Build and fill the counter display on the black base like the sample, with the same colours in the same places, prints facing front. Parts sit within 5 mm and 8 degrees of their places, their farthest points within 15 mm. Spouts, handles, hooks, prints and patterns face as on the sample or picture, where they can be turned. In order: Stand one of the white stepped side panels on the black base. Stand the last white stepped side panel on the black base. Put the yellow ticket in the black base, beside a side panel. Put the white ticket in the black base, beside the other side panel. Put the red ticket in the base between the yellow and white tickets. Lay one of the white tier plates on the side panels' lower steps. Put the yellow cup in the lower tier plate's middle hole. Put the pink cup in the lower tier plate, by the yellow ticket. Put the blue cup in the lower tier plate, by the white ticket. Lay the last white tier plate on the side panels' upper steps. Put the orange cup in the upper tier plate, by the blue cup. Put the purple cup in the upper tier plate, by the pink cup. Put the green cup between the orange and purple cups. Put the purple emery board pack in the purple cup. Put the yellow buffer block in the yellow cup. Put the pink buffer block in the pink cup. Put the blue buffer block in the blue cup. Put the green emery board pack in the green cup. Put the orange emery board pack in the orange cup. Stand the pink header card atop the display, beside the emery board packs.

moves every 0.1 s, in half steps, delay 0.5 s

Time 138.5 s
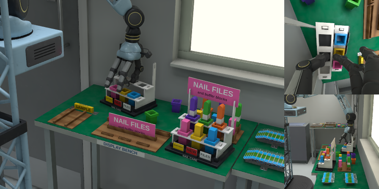C524 R491674688496600495432494427012t500480675i530605671m500516677r470611668e414523672

R571424492503534501500t500491500i500504496m500509500
R581442485503534501500r500503497
R590460475501536502500i500503497
R597482467503536501500
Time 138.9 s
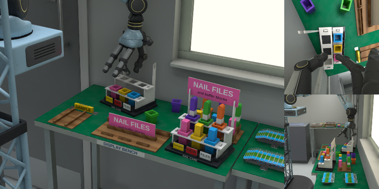C524 R496658688495600497422494438029t500473676i530620662m500525678r470623659e414513668

R596502461503536501500i500503497
R593518453503534501500i500503497
R592528452502534499500
R589536453504534498500i500503497
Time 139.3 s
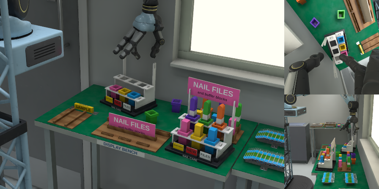C524 R512643685494600500408494460049t500463676i530621660m500535678r470622660e424510666

R587540454504534498500
R582546454502536499500
R580552455502536499500i500503497
R575560457504534498500
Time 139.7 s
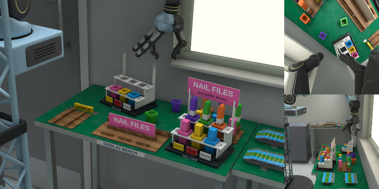C524 R532644677493600503401494486050t500462676i530620661m500536678r470622659e440516664

R571566459503534497500i500503497
R562572463503536497500i500507494
R554578469503534497500
R538576476503528497500
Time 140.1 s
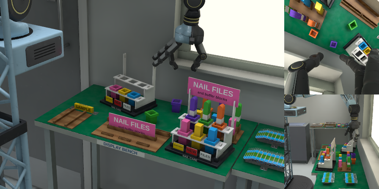C524 R551654667494600506401494513050t500462676i530619662m500536678r470622659e457527661

R524568485504524498500i500503497
R511548495501516497500
R504530498501508497500
R499514503
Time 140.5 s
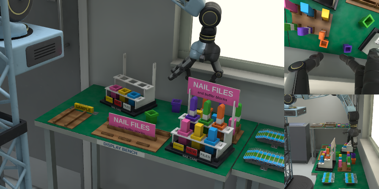C524 R565669658497600508408494538050t500462676i530620661m500536678r470622659e470541657

R499504498500502500500
hold
hold
R498508501500498500500
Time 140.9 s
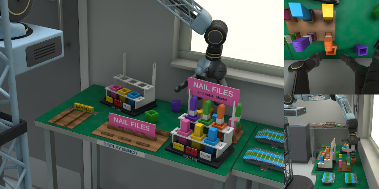C524 R570681655499600510415494552050t500462676i530624657m500536678r470622659e474549656

R498520501
R500530500
R500532500
R500526500
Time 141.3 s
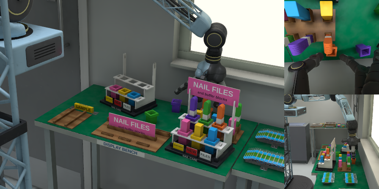C524 R570682655500600510416494553050t500462676i530625657m500536678r470622659e474549656

R500518500t500502500m500499500r500503497
R500510500t500505500m500495500
R500504500
Rt500505500m500495500r500503497
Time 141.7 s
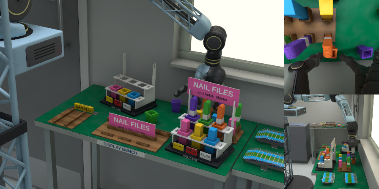C524 R570687655499600510415494552050t500462676i530625657m500536678r470622659e476553655

Rt500505500m500495500
R500500500t500505500m500495500
Rt500505500m500499500
Rt500502499i500499501m500496499r500503497
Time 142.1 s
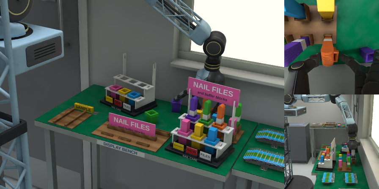C524 R570691655499600510415494552044t500465676i530625657m500532678r470621660e476555655

Rt500505498i500494505m500491497r500500499
Rt500507498i500493506m500485496r500496503
Rt500508498i500492506m500486496r500494505
R500498500t500509498i500492506r500494504
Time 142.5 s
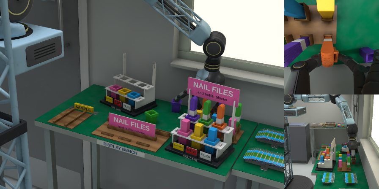C524 R570691655500600510415494552038t500469676i530625657m500530678r470621660e476555655

R500486500500498500500i500492506r500496503
R498470501500494500500i500492505r500496502
R488446508500486500500i500492505r500495503
R478428514497478499500i500492505
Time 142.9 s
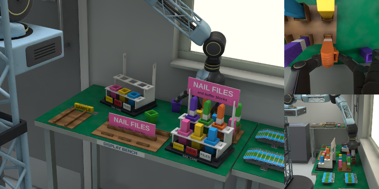C524 R570691655500600510415494552036t500469676i530619661m500528678r470615665e476555655

R467414524497470499500i500492505r500494503
R458412528496466500500i500492505r500494503
R451414533496466500500i500492504r500494503
R446416536497466499500r500494503
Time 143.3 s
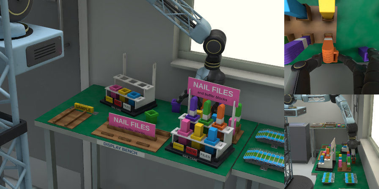C524 R570687655499600510413495550035t500470676i530610668m500528678r470609669e475550656

R441416535497466499500
R440418532496466500500i500497501r500495502
R437422531496466500500
R432424529497464497500e425442510
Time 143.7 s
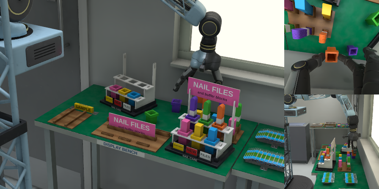C524 R562669661498600508404496529035t500470676i530600674m500528678r470602673e464535660

R428426526497464497500
R423428524497466499500
R421432520497466499500
R420436517497466499500
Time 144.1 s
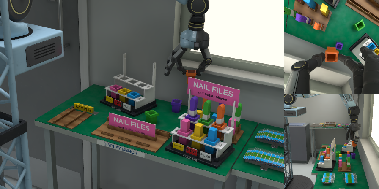C524 R550651668498600506400498504035t500470676i530595676m500528678r470596676e450521662

R416438518497466499500
R415444521497466497500
R422458522498470496500
R430478525499472498500
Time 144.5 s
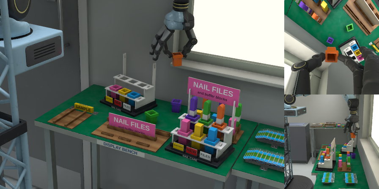C524 R534635674499600504403500478035t500470676i530594676m500528678r470595676e432506662

R449514523497474499500
R466550518497476499500
R479580512500474500500
R488596508500472500500
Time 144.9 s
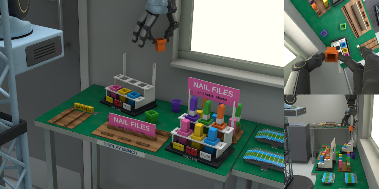C524 R516622678501600502412502453035t500470676i530594676m500528678r470595676e415494658

R494602505501478497500
R495604504501486497500
R496594500
R499580498502498499500
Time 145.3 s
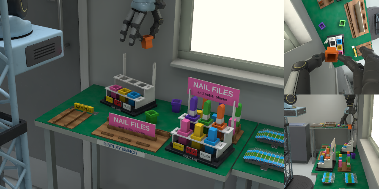C524 R506628682502600502422502437035t500470676i530594676m500528678r470595676e411495660

R500556500502498499500
R500534500
R498514501
hold
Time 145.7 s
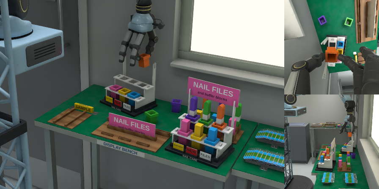C524 R504652683503600502432503426035t500470676i530594676m500528678r470595676e417507665

hold
hold
hold
R502504499
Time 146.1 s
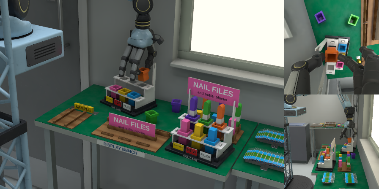C524 R504661683503600502433503426035t500470676i530594676m500528678r470595676e420512667

R500508500
R500510500
R500508500497500499500
R498510501
R494512501
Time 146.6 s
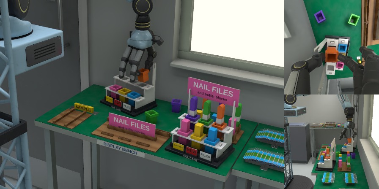C524 R504661683503600502433504426035t500470676i530594676m500528678r470595676e420512667

R493512499
R493510499
R496510500
R500512500501500502500
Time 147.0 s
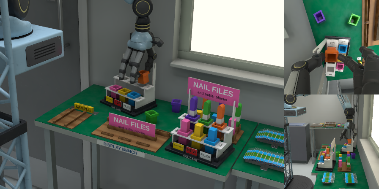C524 R504664683503600501433503426035t500470676i530594676m500528678r470595676e420514668

R506516499500500509500
R513520499499500518500
R513526499499500518500
R507528501501500513500
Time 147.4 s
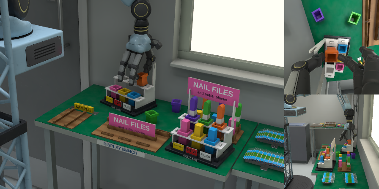C524 R503666683503600501433503426035t500470676i530594676m500528678r470595676e420515668

R500524500501500506500
R500518500
hold
hold
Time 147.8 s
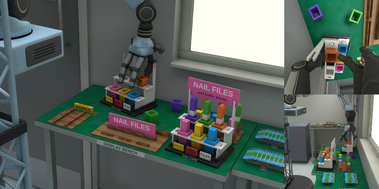C524 R505670683494600501433496426035t500470676i530594676m500528678r470595676e428519669

hold
hold
R500502500t500507498m500491498
Rt500502499m500497499
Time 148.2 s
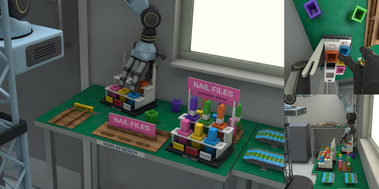C524 R505675683491600501433494426035t500470676i530594676m500528678r470595676e431523669

Rt500499500m500501500
hold
Rt500499500
Rt500499500m500501500
Rt500497500m500503500
Rt500493500i500510495m500506500r500510495
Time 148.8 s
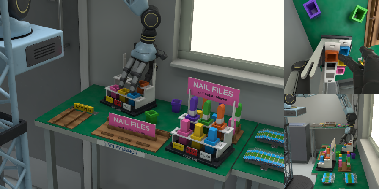C524 R505675683491600501433495426037t500469676i530594676m500529678r470595676e431523669

R502490499i500519489r500517491
R502478499t500496500i500520489m500503500r500517490
R500474500i500519487r500516489
R498478501i500512491r500514489
R500486500i500509493r500511492
R500496500r500507495
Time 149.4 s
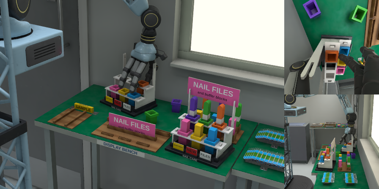C524 R505674683491600501433495426048t500463676i530602672m500535678r470603672e431522669

R500500500
Ri500501499r500501499
hold
Rt500492503i500496503m500508502r500496503
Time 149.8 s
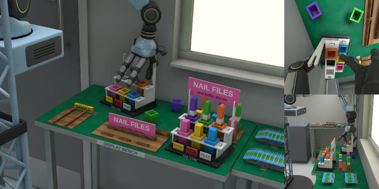C524 R505670683491600501433495426050t500462676i530621660m500536678r470621660e430519668

Rt500474505i500485511m500526504r500486510
Rt500457503i500475517m500538503r500475516
Rt500453498i500472517m500546498r500479512
Rt500468496i500479511r500488506
Rm500518496r500498500
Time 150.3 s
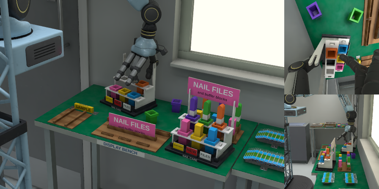C524 R505670683491600501433495426051t500462676i530624657m500536678r470623658e430519668

Rt500491496r500503497
Rt500494498r500505496
R500498500t500498499i500497501m500499500r500500498
R500490500t500504500i500494501m500495500r500496498
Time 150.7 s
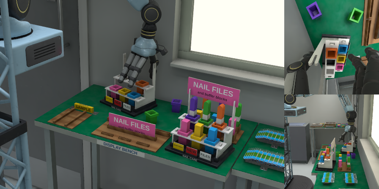C524 R505670683491600501433495426137t500419680i530598675m500580681r470594678e430519668

R500480500t500509500i500491500m500492500r500492497
R500464500500502500500t500510499i500490499m500490499r500492497
R502450499500504500500t500510499i500490499m500490499r500493498
R502436499500506500500t500508499i500490499m500490499r500492499
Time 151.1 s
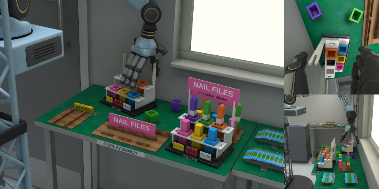C524 R505670683491600501433495426152t500407676i530591678m500590678r470589681e430519668

R501426497500510500500t500507500i500489500m500490500r500491500
R501420497499516503500t500507500i500489500m500489500r500490500e474458486
R503422497499520503500t500507500i500489500m500489500r500489500
R505426496498522501500t500507499i500489500m500488500r500489500
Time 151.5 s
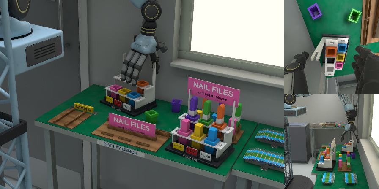C524 R505664683491600501432495427139t500417676i530580678m500580678r470579678e428514667

R506428495500526500500t500508499i500489500m500489500r500489500
R506432493501528502500t500508499i500488500m500488500r500489500
R509436491499526503500t500509500i500488500m500488500r500488500
R515444489499524503500t500510500i500488500m500488500r500488500
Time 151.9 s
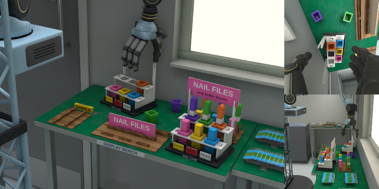C524 R505648683491600502426495433118t500426676i530567678m500567678r470569678e423505663

R521454484499522503500t500510500i500488500m500488500r500488500
R533466476501524502500t500511500i500488500m500488500r500488500
R548480474500524500500t500510500i500495500m500495500r500490500
R555496477501526502500t500511500i500495500m500495500r500495500
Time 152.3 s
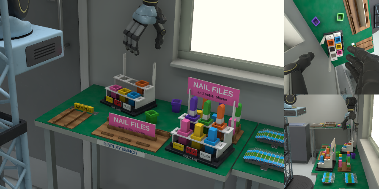C524 R507631681491599504413494451093t500435675i530551678m500551678r470554678e419497659

R560510482501526502500t500511500r500496500
R561522485500526500500t500512500
R560530488500526500500t500502500
R556536492501526502500t500503500i500497500m500497500r500496500
